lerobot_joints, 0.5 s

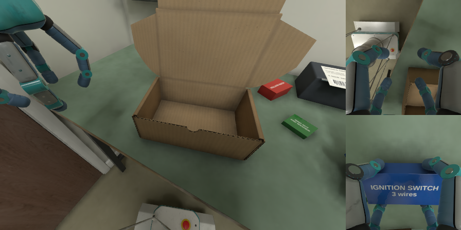R joints 38 82 -69 141 60 -72 -48, 253 -325 843, 1 0 -100, -51 86 -1, 76, tips 0 -45 123, 45 0 123, 0 45 123, -44 0 123. L joints 57 55 -56 142 -101 102 140, 279 203 951, 1 3 -100, 69 72 3, 60, tips 0 37 123, 37 0 123, 0 -37 123, -37 0 123. Torso joints 469. Base. Head 8 48. Camera 154 11 1061, 66 9 -74, 14 -99 0
{"right_j1.pos": 38.0, "right_j2.pos": 81.8, "right_j3.pos": -68.5, "right_j4.pos": 141.2, "right_j5.pos": 59.9, "right_j6.pos": -72.4, "right_j7.pos": -48.3, "right_grip.pos": 61, "right_thumb_x.pos": 0.0, "right_thumb_y.pos": -45.2, "right_thumb_z.pos": 122.8, "right_index_x.pos": 44.8, "right_index_y.pos": 0.0, "right_index_z.pos": 123.2, "right_middle_x.pos": 0.0, "right_middle_y.pos": 44.5, "right_middle_z.pos": 123.0, "right_ring_x.pos": -44.1, "right_ring_y.pos": 0.0, "right_ring_z.pos": 123.0, "left_j1.pos": 56.7, "left_j2.pos": 54.8, "left_j3.pos": -55.9, "left_j4.pos": 142.1, "left_j5.pos": -100.7, "left_j6.pos": 102.3, "left_j7.pos": 139.9, "left_grip.pos": 48, "left_thumb_x.pos": 0.0, "left_thumb_y.pos": 36.7, "left_thumb_z.pos": 123.2, "left_index_x.pos": 36.5, "left_index_y.pos": 0.0, "left_index_z.pos": 123.1, "left_middle_x.pos": 0.0, "left_middle_y.pos": -36.6, "left_middle_z.pos": 123.1, "left_ring_x.pos": -36.8, "left_ring_y.pos": 0.0, "left_ring_z.pos": 123.2, "t1.pos": 469.4, "forward.pos": 0.0, "left.pos": 0.0, "turn_left.pos": 0.0, "pan.pos": 8.0, "tilt.pos": 48.0}

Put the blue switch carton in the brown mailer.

{"right_j1.pos": 43.2, "right_j2.pos": 87.8, "right_j3.pos": -56.5, "right_j4.pos": 143.7, "right_j5.pos": 82.8, "right_j6.pos": -78.8, "right_j7.pos": -53.7, "right_grip.pos": 49, "right_thumb_x.pos": 0.0, "right_thumb_y.pos": -33.0, "right_thumb_z.pos": 121.0, "right_index_x.pos": 26.6, "right_index_y.pos": 0.0, "right_index_z.pos": 120.3, "right_middle_x.pos": 0.0, "right_middle_y.pos": 26.2, "right_middle_z.pos": 120.2, "right_ring_x.pos": -26.8, "right_ring_y.pos": 0.0, "right_ring_z.pos": 120.2, "left_j1.pos": 56.8, "left_j2.pos": 54.9, "left_j3.pos": -55.8, "left_j4.pos": 142.1, "left_j5.pos": -100.5, "left_j6.pos": 102.3, "left_j7.pos": 139.9, "left_grip.pos": 48, "left_thumb_x.pos": 0.0, "left_thumb_y.pos": 36.6, "left_thumb_z.pos": 123.2, "left_index_x.pos": 36.7, "left_index_y.pos": 0.0, "left_index_z.pos": 123.0, "left_middle_x.pos": 0.0, "left_middle_y.pos": -36.8, "left_middle_z.pos": 123.1, "left_ring_x.pos": -36.9, "left_ring_y.pos": 0.0, "left_ring_z.pos": 123.1, "t1.pos": 468.6, "forward.pos": 0.0, "left.pos": 0.0, "turn_left.pos": 0.0, "pan.pos": 8.1, "tilt.pos": 47.9}
